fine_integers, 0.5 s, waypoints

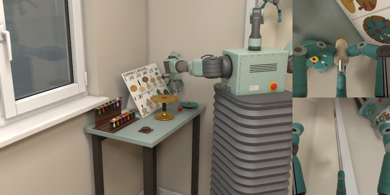R 207 -162 615, 42 0 -91, 65 70 30, 142, tips 0 -82 147, 71 41 147, -71 41 147. L 653 199 88, 0 0 -100, 83 56 0, 21, tips 0 19 131, 16 -8 131, -16 -8 131. Base. Camera -1546 959 729, 93 -24 -28, -25 -97 -2
20665,-16237,61524,10647,25177,2328,14210,0,-8182,14668,7072,4081,14673,-7071,4081,14674,65303,19942,8759,-14660,-27742,12,2080,0,1898,13068,1634,-845,13062,-1572,-841,13119,0,0,0

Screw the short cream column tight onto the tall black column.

20574,-16047,61561,10653,25201,2326,14210,0,-8180,14669,7068,4079,14675,-7068,4079,14675,55813,26064,16385,2247,-31351,117,572,0,902,12475,235,-133,12062,-72,-30,12019,3,-19,-6
